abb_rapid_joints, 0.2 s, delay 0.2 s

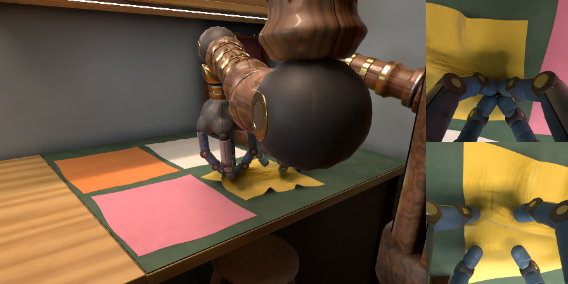R joints -11 -10 -7 113 5 -102 -35, 430 -88 30, -2 11 -99, 59 81 8, 65, tips 0 -43 179, 42 0 179, 0 42 179, -43 0 179. L joints -5 -14 -12 116 7 -98 -17, 422 72 38, 4 -19 -98, -82 56 -14, 8, tips 0 15 176, 13 1 176, 0 -13 176, -13 -1 176. Torso joints 529. Base. Camera -223 471 324, 85 -46 -28, -47 -88 3
T_ROB_R: MoveAbsJ [-11.0,-10.4,-6.9,113.2,5.2,-101.7,-35.3], vmax, fine, tool0;
T_ROB_R: g_MoveTo 65.3;
T_ROB_R: Set_thumb [0.0,-42.7,178.8];
T_ROB_R: Set_index [42.2,-0.1,178.9];
T_ROB_R: Set_middle [0.1,42.2,178.6];
T_ROB_R: Set_ring [-42.7,0.1,178.8];
T_ROB_L: MoveAbsJ [-5.1,-13.6,-11.6,116.4,7.1,-98.0,-17.3], vmax, fine, tool0;
T_ROB_L: g_MoveTo 8.2;
T_ROB_L: Set_thumb [0.0,14.8,176.5];
T_ROB_L: Set_index [12.9,1.2,175.9];
T_ROB_L: Set_middle [-0.4,-13.0,175.9];
T_ROB_L: Set_ring [-13.0,-0.8,175.7];
Set_torso [529.1];
Set_base [0.0,0.0,0.0];

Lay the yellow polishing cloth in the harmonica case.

T_ROB_R: MoveAbsJ [-11.0,-10.3,-7.7,112.5,4.5,-100.6,-32.0], vmax, fine, tool0;
T_ROB_R: g_MoveTo 65.4;
T_ROB_R: Set_thumb [0.0,-43.5,179.5];
T_ROB_R: Set_index [42.6,-0.1,179.1];
T_ROB_R: Set_middle [0.1,42.2,178.4];
T_ROB_R: Set_ring [-42.5,0.1,179.2];
T_ROB_L: g_MoveTo 0.0;
T_ROB_L: Set_thumb [0.0,13.6,175.8];
T_ROB_L: Set_index [10.3,0.0,174.6];
T_ROB_L: Set_middle [-0.3,-10.4,174.6];
T_ROB_L: Set_ring [-10.3,0.2,174.4];
Set_base [-0.1,0.0,0.0];
